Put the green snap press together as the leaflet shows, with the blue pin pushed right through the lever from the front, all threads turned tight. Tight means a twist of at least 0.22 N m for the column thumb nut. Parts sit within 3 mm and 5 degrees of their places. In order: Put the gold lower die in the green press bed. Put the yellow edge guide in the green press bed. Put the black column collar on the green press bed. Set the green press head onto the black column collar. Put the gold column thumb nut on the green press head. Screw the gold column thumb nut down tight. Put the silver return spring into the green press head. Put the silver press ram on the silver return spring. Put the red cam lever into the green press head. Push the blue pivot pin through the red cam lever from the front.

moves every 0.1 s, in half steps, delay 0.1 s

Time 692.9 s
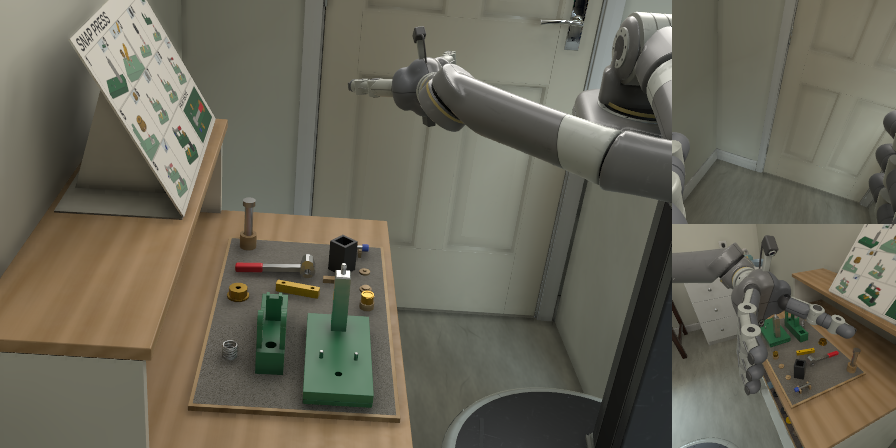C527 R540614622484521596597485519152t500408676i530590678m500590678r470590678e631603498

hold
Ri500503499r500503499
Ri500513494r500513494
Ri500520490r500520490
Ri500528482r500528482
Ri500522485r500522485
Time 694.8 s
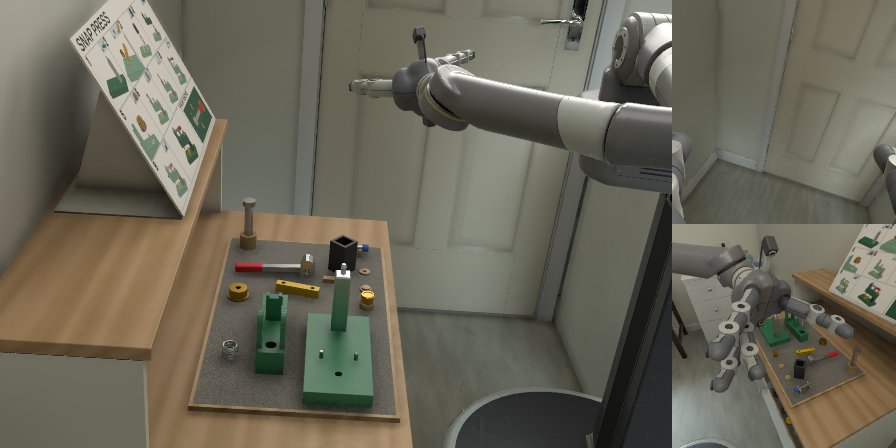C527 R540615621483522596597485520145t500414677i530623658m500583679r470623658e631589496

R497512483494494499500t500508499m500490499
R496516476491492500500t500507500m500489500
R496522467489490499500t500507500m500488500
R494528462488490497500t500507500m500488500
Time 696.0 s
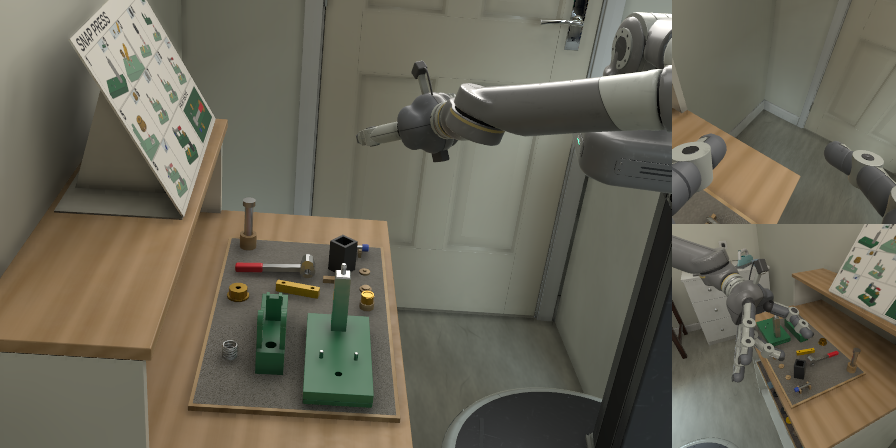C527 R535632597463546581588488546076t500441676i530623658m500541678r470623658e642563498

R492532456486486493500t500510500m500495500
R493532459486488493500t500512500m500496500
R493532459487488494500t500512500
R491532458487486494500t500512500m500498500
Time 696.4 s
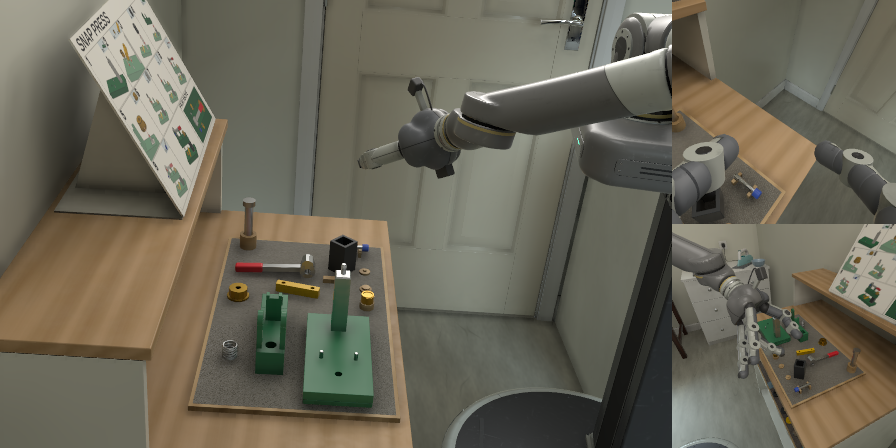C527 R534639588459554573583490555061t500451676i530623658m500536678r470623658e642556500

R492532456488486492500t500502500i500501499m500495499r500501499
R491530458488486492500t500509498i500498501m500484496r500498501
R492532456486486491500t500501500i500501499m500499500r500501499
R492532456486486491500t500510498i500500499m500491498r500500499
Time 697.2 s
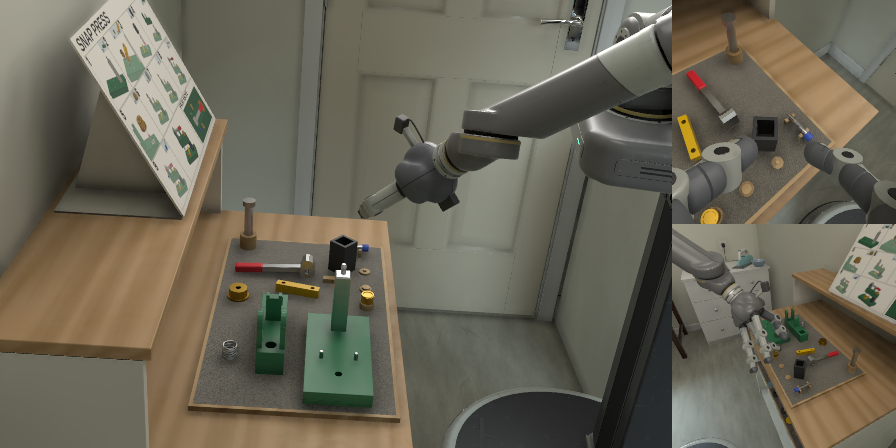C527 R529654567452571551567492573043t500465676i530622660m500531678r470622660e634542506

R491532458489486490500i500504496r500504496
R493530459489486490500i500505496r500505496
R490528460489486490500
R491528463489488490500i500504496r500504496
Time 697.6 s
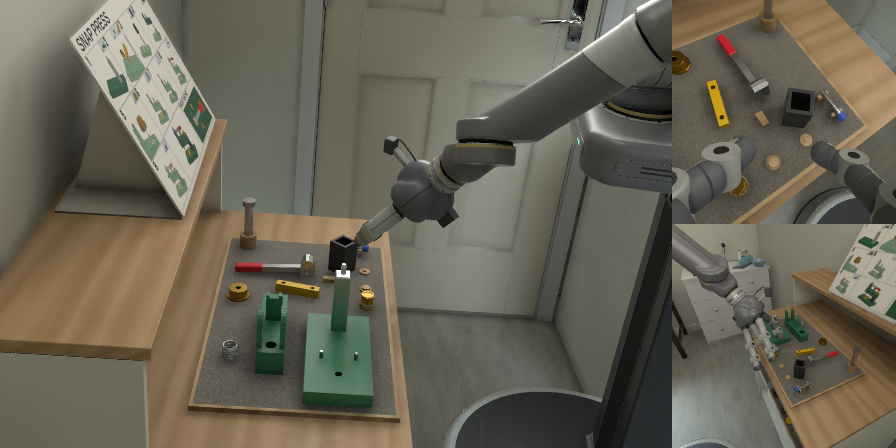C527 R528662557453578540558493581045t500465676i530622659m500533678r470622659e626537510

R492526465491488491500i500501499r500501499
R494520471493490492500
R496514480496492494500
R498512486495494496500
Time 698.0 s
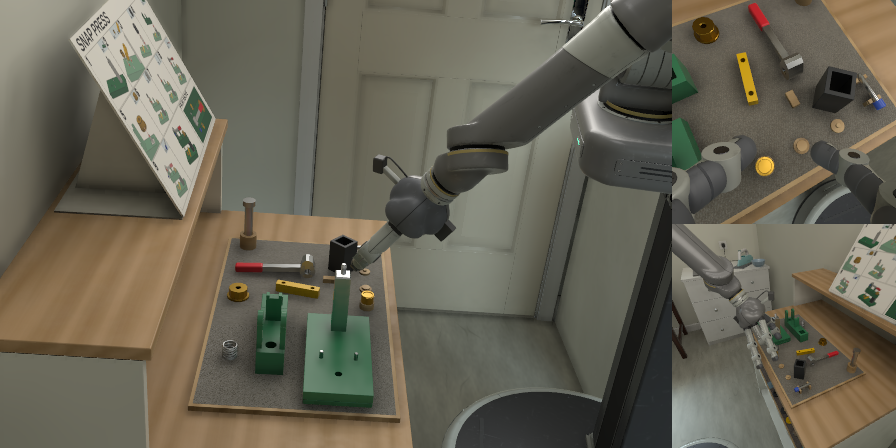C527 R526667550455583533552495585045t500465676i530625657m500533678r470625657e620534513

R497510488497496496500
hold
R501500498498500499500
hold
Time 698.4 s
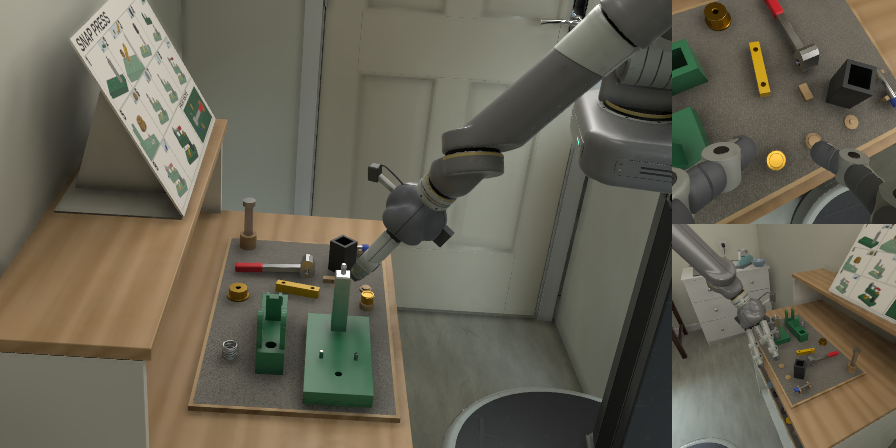C527 R525669548456584530549494587045t500465676i530624657m500533678r470624657e617534514

R499500502
R500502500t500504500m500497500
R504510497t500505500m500495500
R506520496t500505500
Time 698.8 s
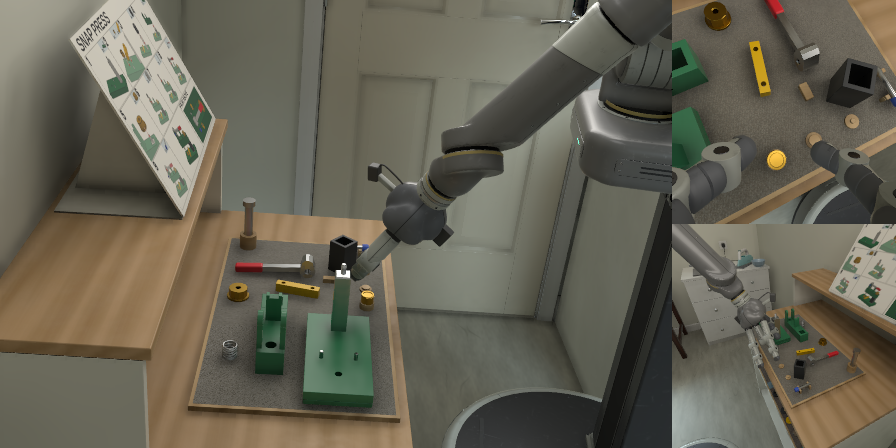C527 R525669547456585530549495587042t500466676i530624657m500532678r470624657e616534514

R505536494t500503499m500496499
R505550494t500510497i500496503m500487496r500496503
R504550495t500503499i500499500m500496499r500499500
R503540499500498500500t500507498i500496504m500491498r500496504
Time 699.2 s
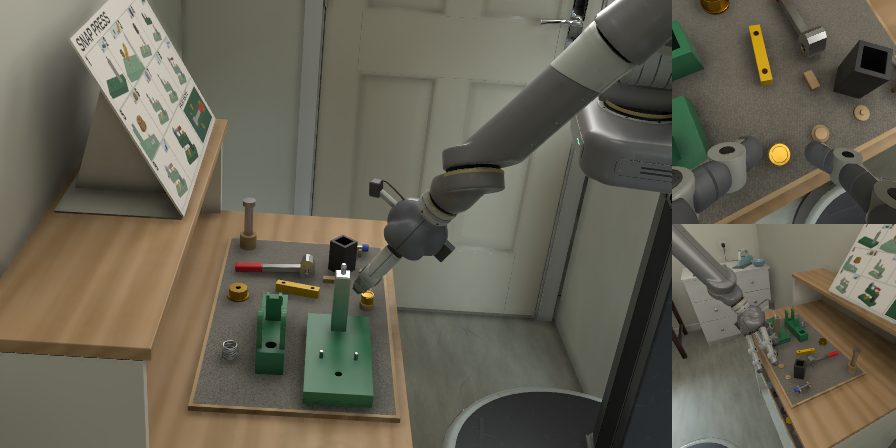C527 R527678546456585530549495587027t500473675i530622659m500523676r470622659e614541510

R502526501t500497501i500503497m500506502r500503497
R500512500m500506502
R500504500
Rt500497501
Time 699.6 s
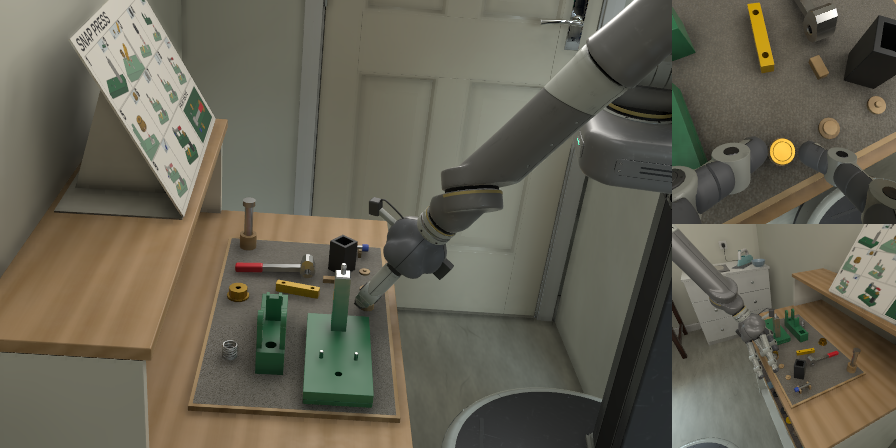C527 R527683546456585530548495587030t500472675i530623658m500526677r470623658e613544509

Rr500501500
hold
Rt500502500m500497500
R499500502t500504500m500496500
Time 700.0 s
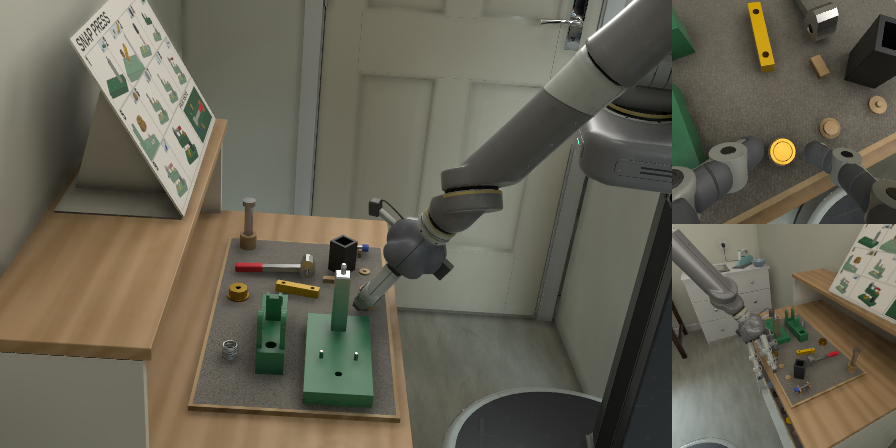C527 R527683546456585529548495587033t500471676i530624656m500527678r470626656e613544509

Rm500496500
R500502500t500504500m500496500
R500504500t500504500m500496500
Rt500504500m500496500
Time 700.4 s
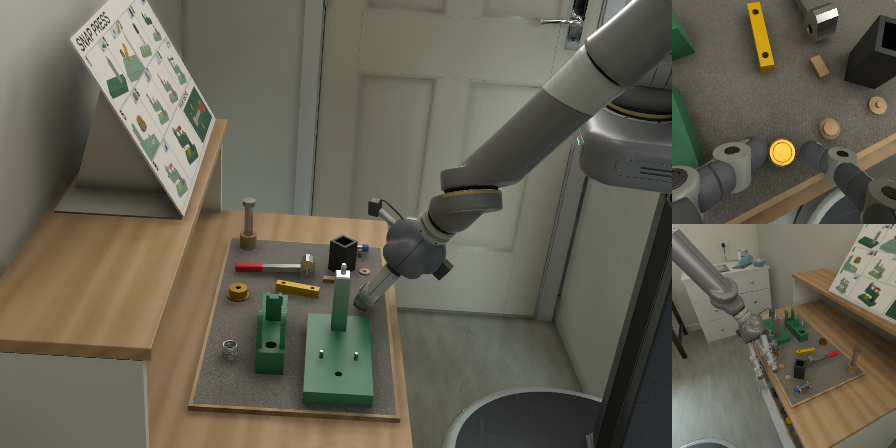C527 R527683546456585529548495587024t500475676i530624656m500523678r470625657e612544509

Rt500504500m500496500
Rt500504500m500496500
Rt500501500m500498500
Rt500504498i500498502m500493497r500498501
Rt500507497i500495504m500488495r500494505
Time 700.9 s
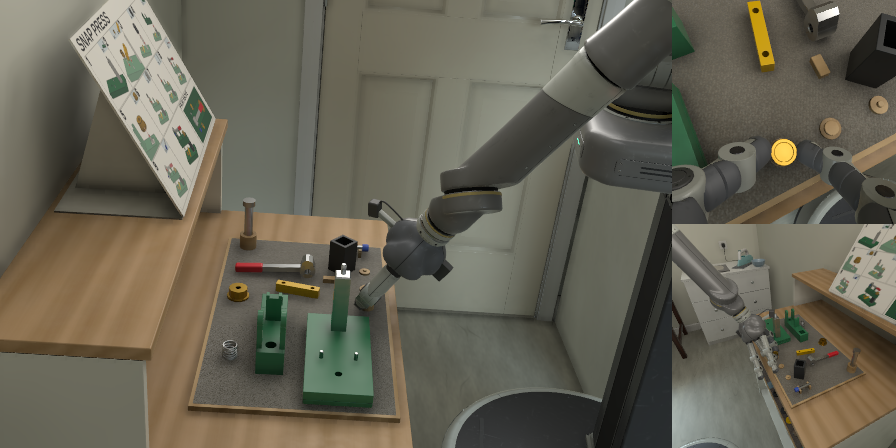C527 R527684546456585529548495587019t500477676i530624656m500520678r470625657e612545509

Rt500509496i500493506m500486494r500491508
R500496500t500509497i500492506r500492506
R500490500i500492506r500494505
R500474500i500492506r500495504
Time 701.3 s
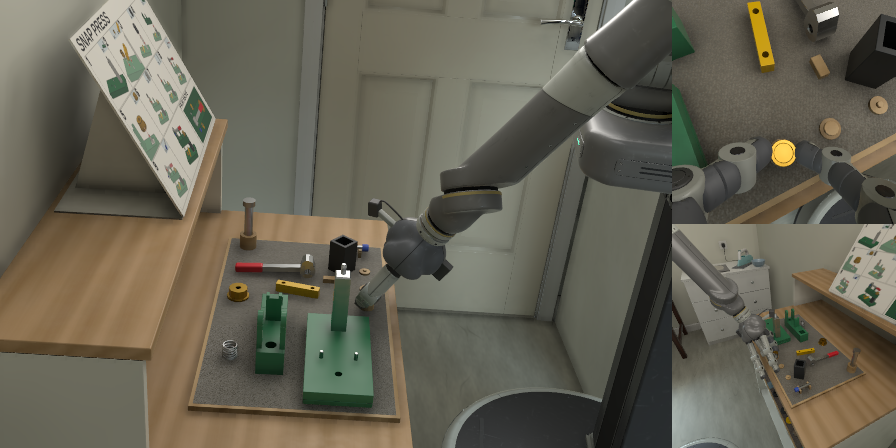C527 R527683546456585529548495587016t500478675i530617663m500518677r470613666e612544509

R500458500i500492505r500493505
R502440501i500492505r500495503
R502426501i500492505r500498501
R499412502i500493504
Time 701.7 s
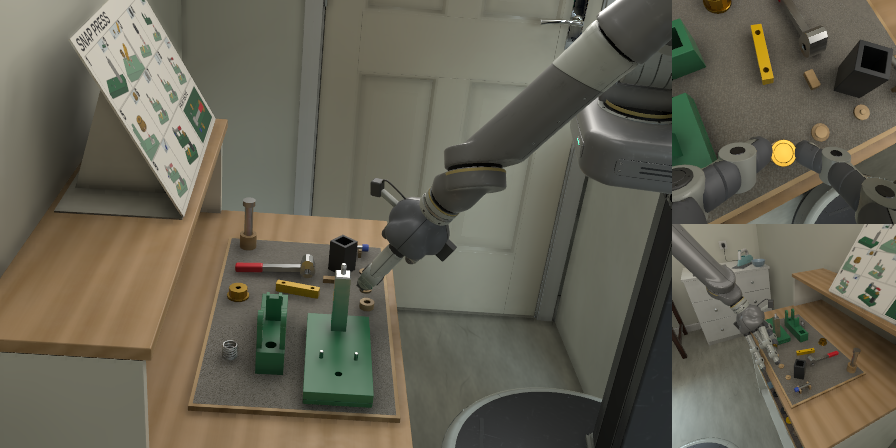C527 R527672546456585529548495588016t500478675i530608669m500518677r470605672e616537512

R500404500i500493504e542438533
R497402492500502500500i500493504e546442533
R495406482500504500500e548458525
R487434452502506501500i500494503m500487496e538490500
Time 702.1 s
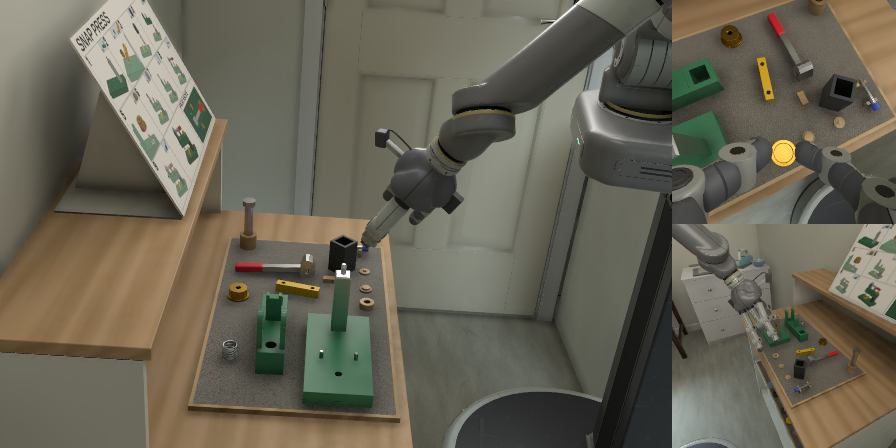C527 R527649544456585529549496587016t500478675i530599674m500518677r470603673e628521521

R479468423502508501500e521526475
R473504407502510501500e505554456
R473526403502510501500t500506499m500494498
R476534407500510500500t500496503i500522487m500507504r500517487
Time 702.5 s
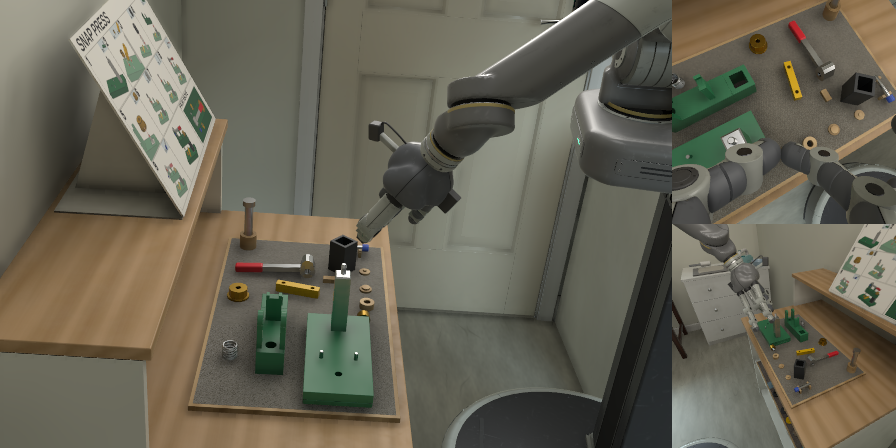C527 R522646528458585533554495584000t500485673i530595676m500507674r470603673e630526516

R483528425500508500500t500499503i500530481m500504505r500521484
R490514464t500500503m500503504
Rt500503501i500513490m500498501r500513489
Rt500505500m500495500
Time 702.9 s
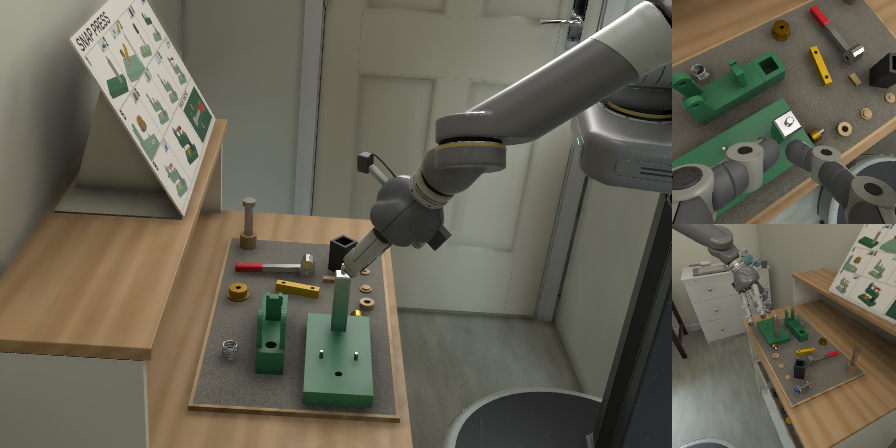C527 R519651515460584535558494581002t500485676i530624658m500511678r470620661e628539508

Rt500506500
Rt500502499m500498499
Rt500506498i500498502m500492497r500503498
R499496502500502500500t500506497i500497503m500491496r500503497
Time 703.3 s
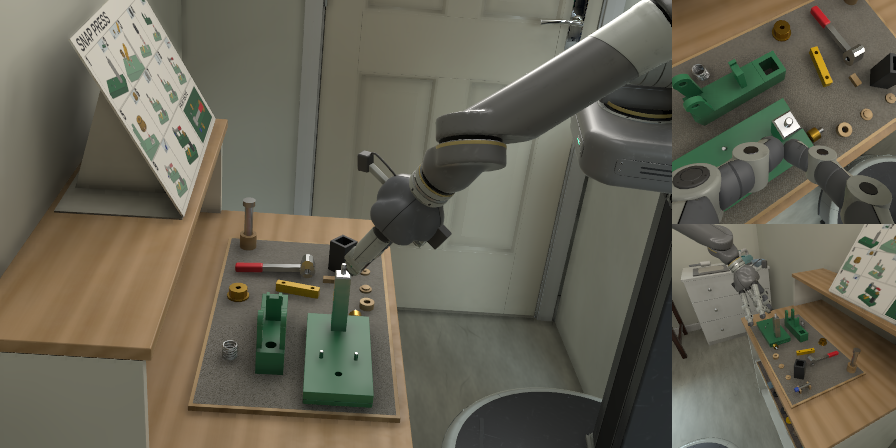C527 R519651516460585535558494581000t500488676i530625657m500509678r470620661e628538508

R499488502499504497500t500499499i500498502m500499498
R499480502495508496500t500488500i500500499m500513500r500502498
R500474509491516491500t500482500i500502498m500519500r500503498
R499476515488524488500m500518501
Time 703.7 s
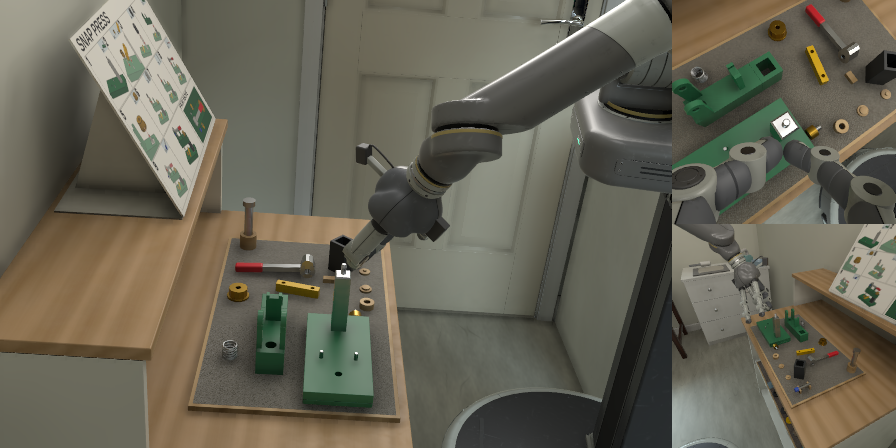C527 R519648516463586535562495578005t500484676i530622660m500513677r470623658e627537509

R498484519485526486500
R499492521483528485500i500505496
R499498526482528487500
R500504527482528487500i500503497r500502498
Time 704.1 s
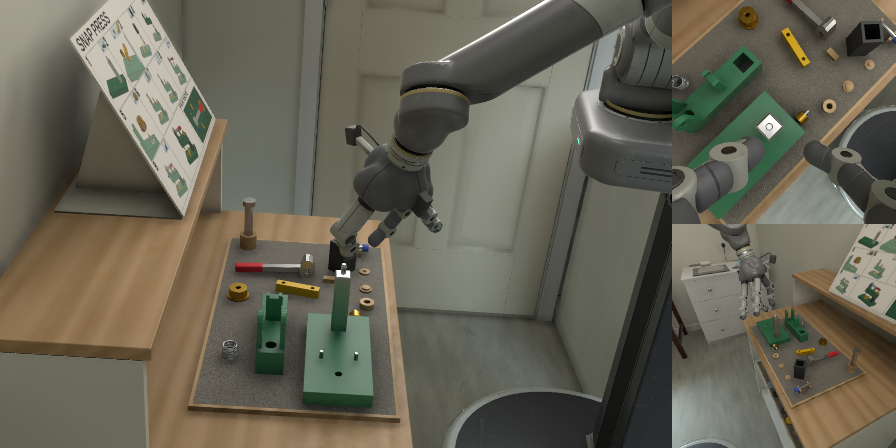C527 R519645521481594529578497562033t500471676i530624658m500527678r470623659e616530516

R500508527481528489500
R499508526480528491500
R502508528480528491500
R502508528479528492500
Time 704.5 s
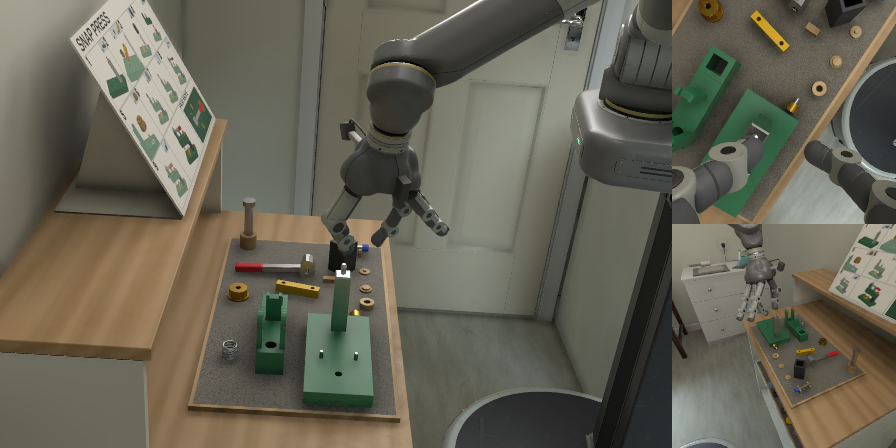C527 R520647526494598517590498544033t500471676i530625657m500527678r470623659e608527522

R501508529479528492500
R500510527478528494500
R501520525478528496500
R502534523479526497500
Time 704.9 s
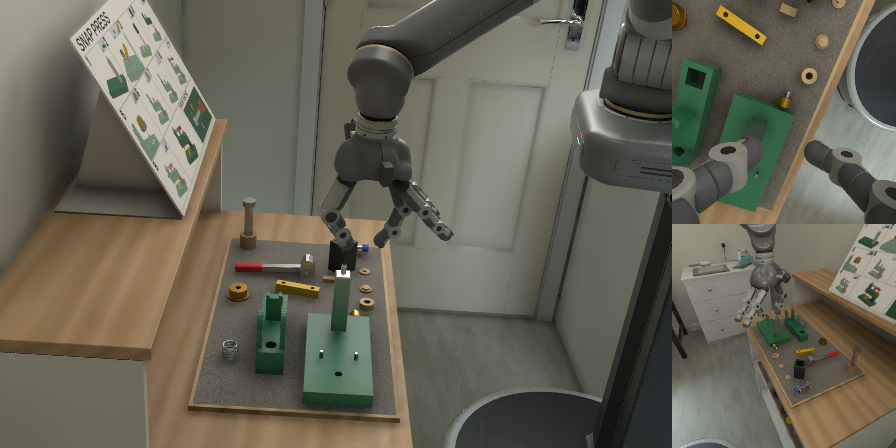C527 R520650532500600501597499524033t500471676i530625656m500527678r470623659e600524529

R503550517479526497500
R500564513479526499500
R500574509479524501500
R502572505482522500500
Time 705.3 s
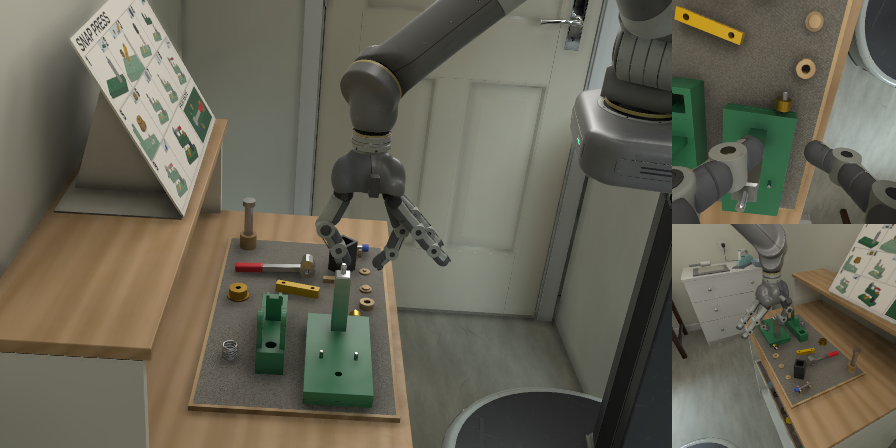C527 R520664535500599486600500504033t500471676i530625656m500527678r470623659e590527533

R501552503488516501500
R501532503493508501500
R500512500
R500502500499500502500
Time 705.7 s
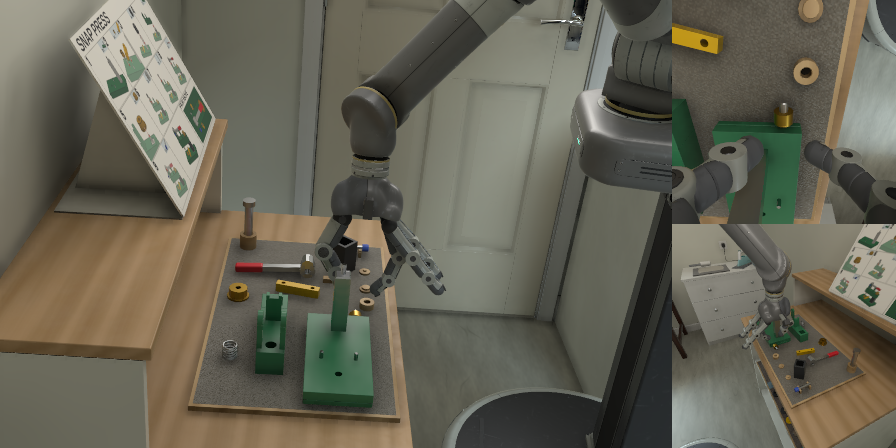C527 R521672535499598480600500496033t500471676i530625656m500527678r470623659e585530535

hold
hold
R500510500500498500500
R500522500500494500500
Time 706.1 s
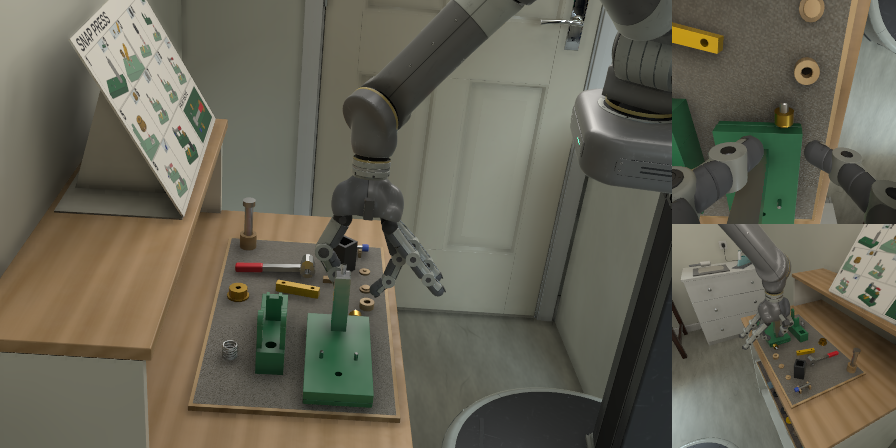C527 R520672535498598480600501496033t500471676i530625656m500527678r470623659e585530535

R500538500500492500500
R499546502498494499500
R499544502498496499500
R499534502
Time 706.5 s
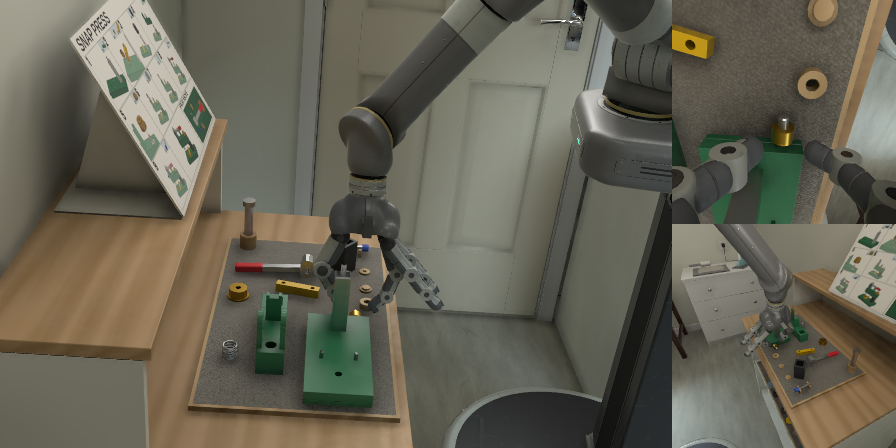C527 R520682535500598479600500501033t500471676i530625656m500527678r470623659e580536535

R501520498
R500510500
hold
hold
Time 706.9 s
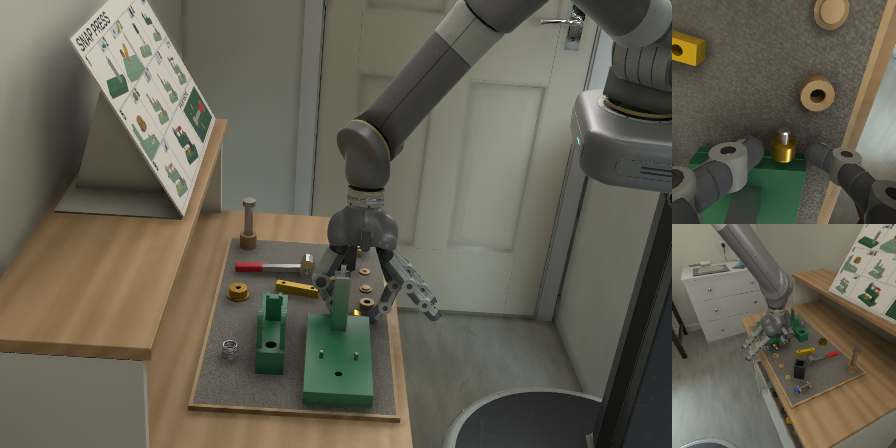C527 R520685535500598479600501501033t500471676i530625656m500527678r470623659e578538535

hold
R500500500t500505500m500495500r500502498
R500502500
Rm500495500
R502502501t500505500m500495500
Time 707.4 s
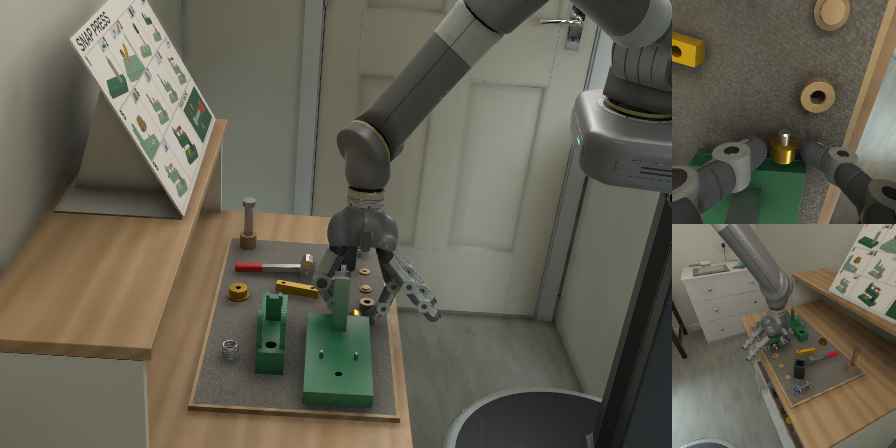C527 R520685535500598479600501501025t500475676i530625656m500523678r470622660e578539535

Rt500504500m500495500
Rt500504500m500495500
Rt500504500m500495500
Rt500501500i500499501m500497499
Rt500505498i500495504m500491496r500500499
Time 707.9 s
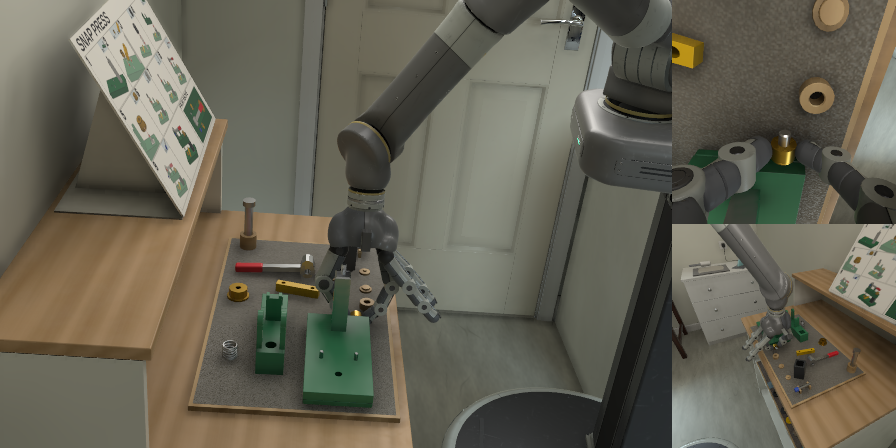C527 R520686535500598479600501501018t500478676i530625656m500519679r470622660e578539535

Rt500508497i500493506m500486494r500496503
Rt500509496i500493506m500486494r500493506
Rt500510496i500492506m500486495r500493505
Ri500492506r500495504
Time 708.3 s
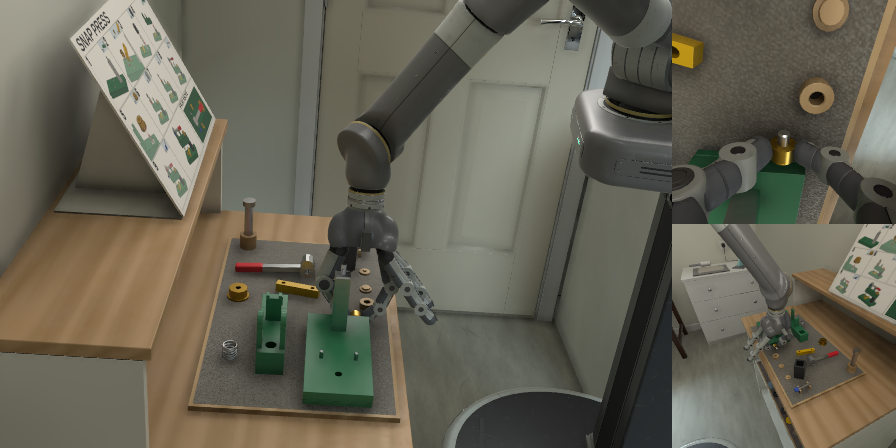C527 R520686535500598479600501501015t500478676i530619661m500517677r470615665e578539535

R500496500502498501500i500492506r500496503
R498488504502496501500t500509497i500492505r500494504
R494474517500488500500i500492505r500497502
R489460532498478499500i500492505
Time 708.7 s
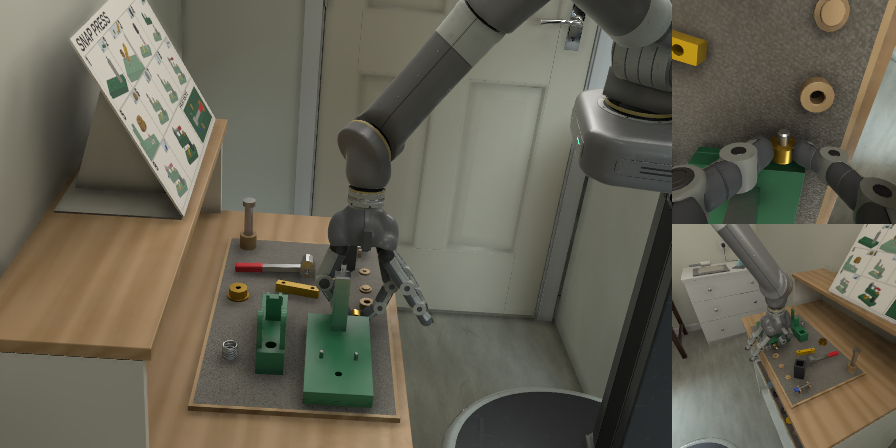C527 R520684535500598480600501504014t500479675i530609669m500517677r470608670e578537536

R483456550498470499500i500492505r500499501
R479462559500466500500i500492504
R475468566500464500500
R475472570500464500500r500501499
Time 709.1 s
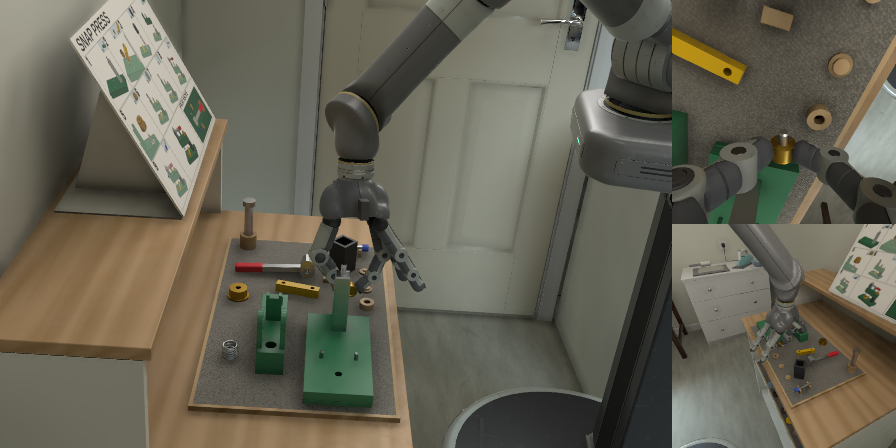C527 R516675547505598480596501528014t500479675i530599675m500517677r470607671e575532545

R475472570500464500500i500496501
R475472570501464498500
R475474570501464498500r500497501
R475474570500464500500r500495503
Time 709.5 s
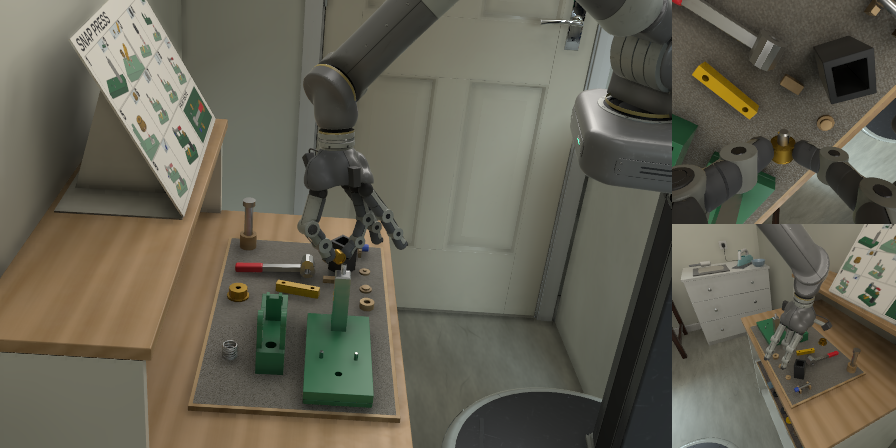C527 R511669563511598482584501554014t500479675i530594676m500517677r470608670e569531556

R478474569500464500500
R478474569500464500500m500487495r500494503
R476474568500464500500r500497502
R476474568500464500500
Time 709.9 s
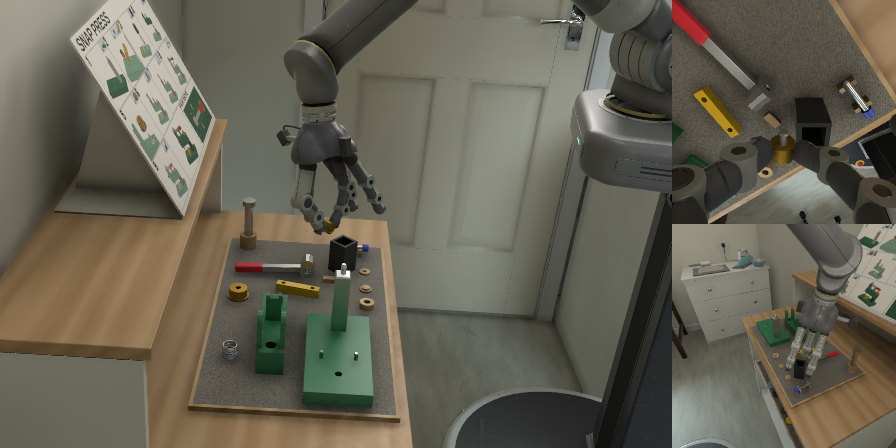C527 R506663578515598486566501575014t500479675i530594676m500517677r470601674e565530565

R477486562500464500500r500498501
R480502555500464500500r500500499
R485528541501464498500
R486550529500464500500r500499500
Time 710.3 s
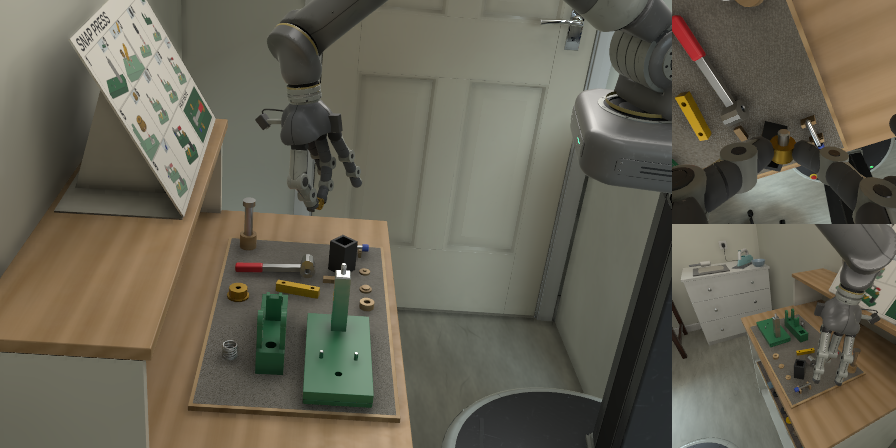C527 R501662592519598490542501591014t500479675i530594676m500517677r470599675e561534573

R481572516500468500500r500495502
R475582506502472501500
R471574501502478501500
R471556500501488503500
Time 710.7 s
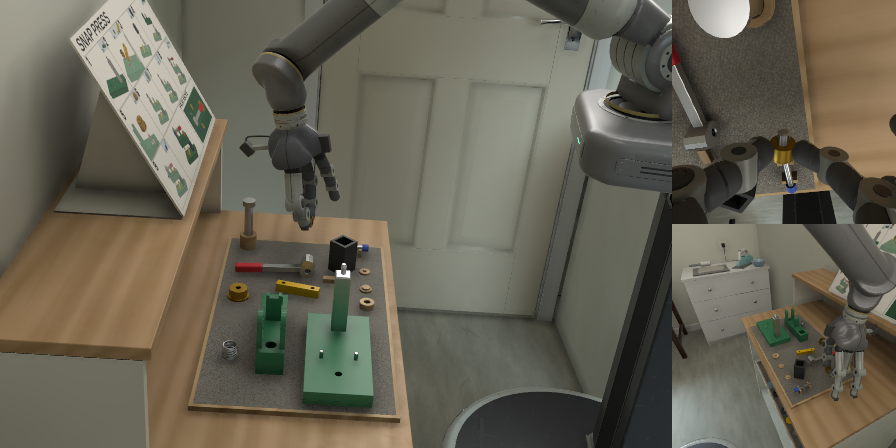C527 R497678595522598496519500598014t500479675i530594676m500517677r470596676e553548575

R480536499499496502500
R489522499
R496510500
R500504500
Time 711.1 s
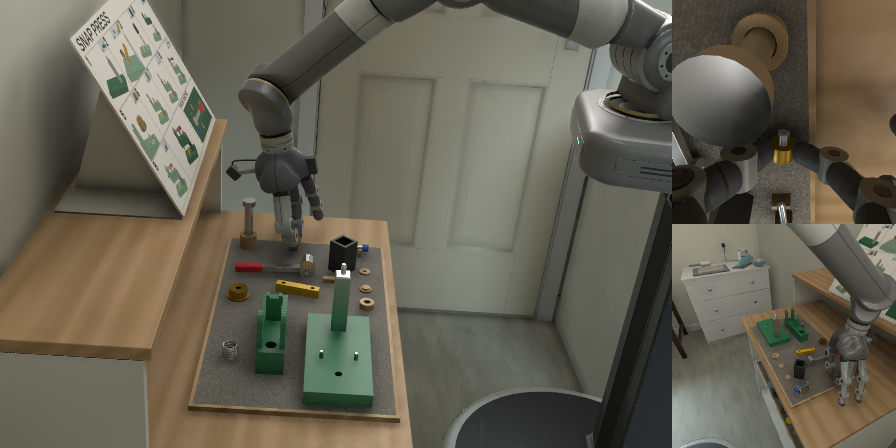C527 R493685595522598496515501599014t500479675i530594676m500517677r470595676e551554576

R500500500501500503500
hold
hold
Rt500507498m500490497
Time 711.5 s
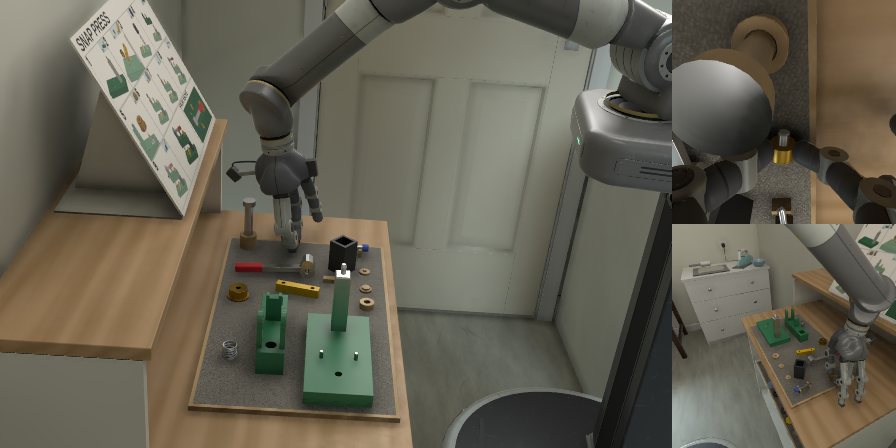C527 R493685595520598496515500599014t500479675i530594676m500517677r470595676e551554576

Rt500502499m500497499
Rt500499500m500501500
Rt500498500m500502500
Rt500496500m500503500
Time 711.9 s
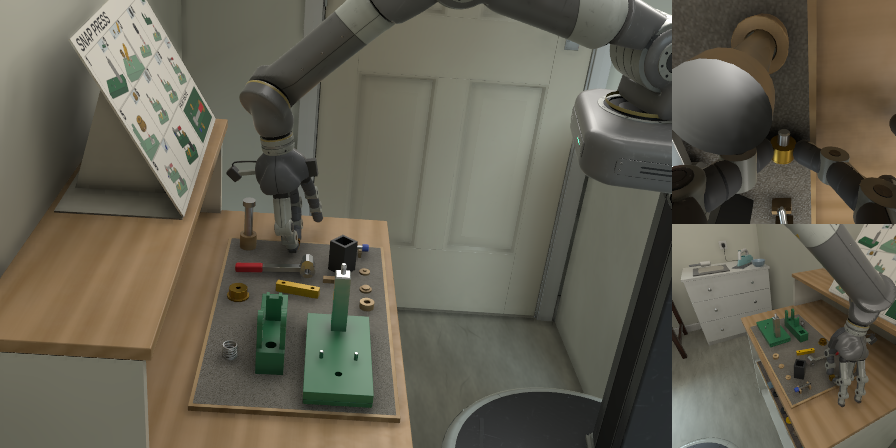C527 R493685595520598496515500599017t500478675i530594676m500518678r470595676e551554576

Rt500495500m500504500
Rt500494500i500514493m500506500r500514493
Rt500497500i500517491r500520489
Ri500521488r500523486
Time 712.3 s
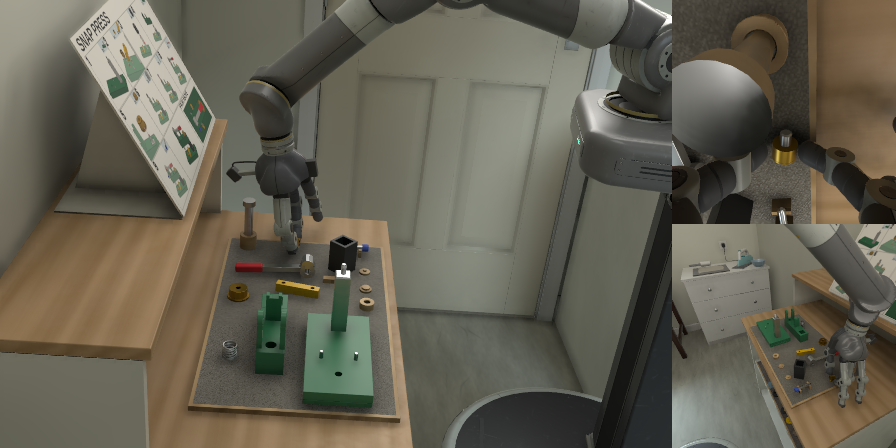C527 R493685595520598496515500599026t500473675i530600673m500523678r470601673e551554576

Ri500515490r500515489
Ri500512491r500511491
Ri500509493
Ri500507495
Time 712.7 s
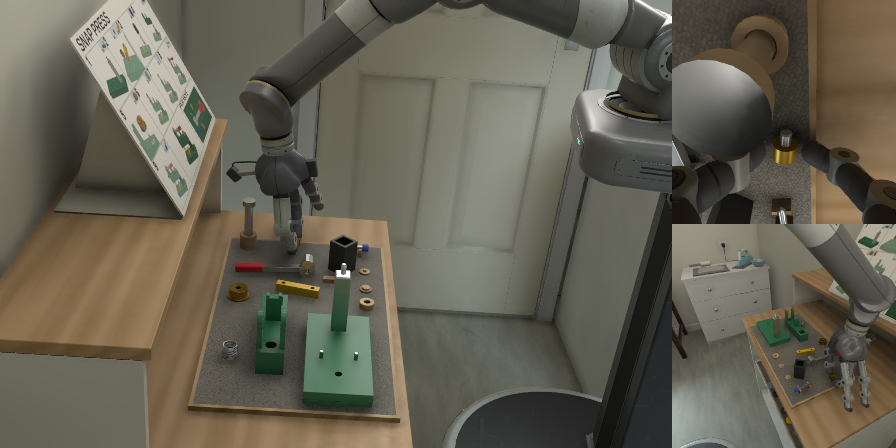C527 R493685595520598496515500599029t500473675i530621660m500525678r470622659e551554576

Rr500502498
hold
R500496500t500498500m500502500r500501499
R500488500i500501499
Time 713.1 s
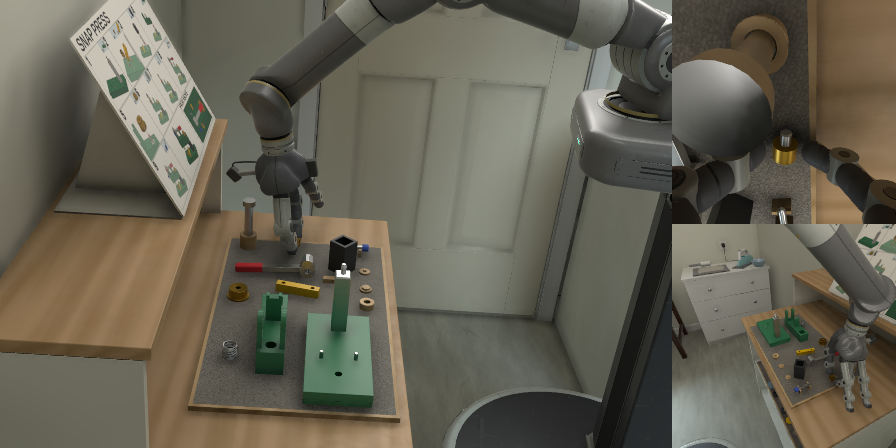C527 R493685595520598496515500599030t500472675i530623658m500526678r470624657e551553576

R502480501501500507500
R504470500504500520500i500502498
R507468499506500529500
R508478497508500535500
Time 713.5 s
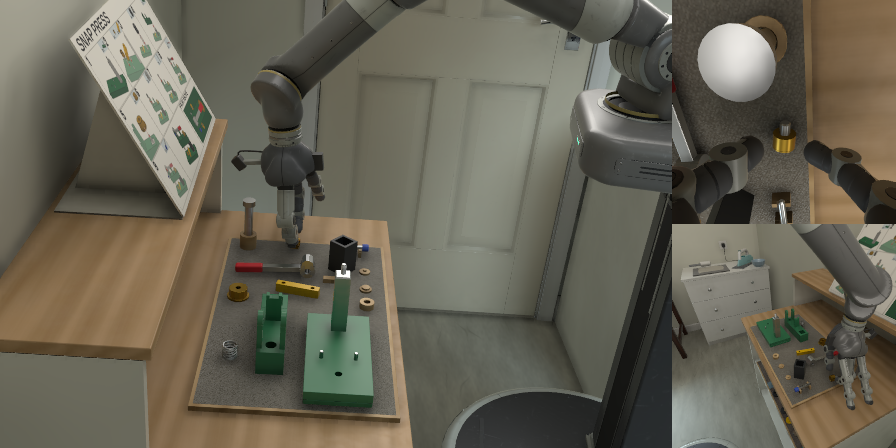C527 R493680595507600499515500599033t500471676i530623659m500527678r470625657e556542573

R507488499510500536500
R507490499510502536500
R507490499510502536500
R507490499509500537500
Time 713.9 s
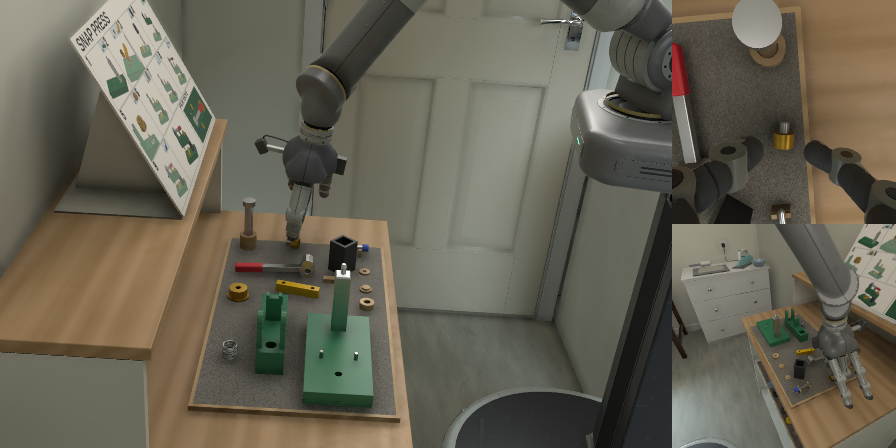C527 R494677595480598506516498599033t500471676i530623659m500527678r470625657e564530572

R506492501508498535500
R507492503509500533500
R508492502508500535500
R505490498510498536500e498494574
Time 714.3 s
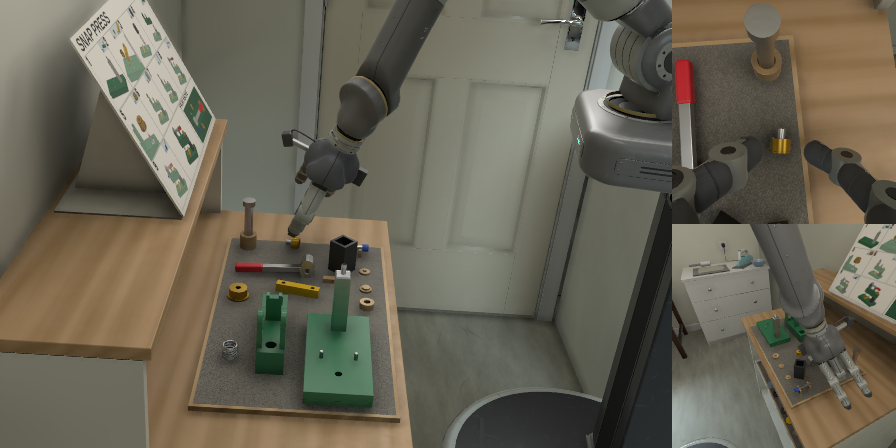C527 R495676595458590511517496598033t500471676i530623659m500527678r470625657e566524581

R503490499509498537500e491508547
R504492497506498534500
R504494497506500529500
R502496501504500520500
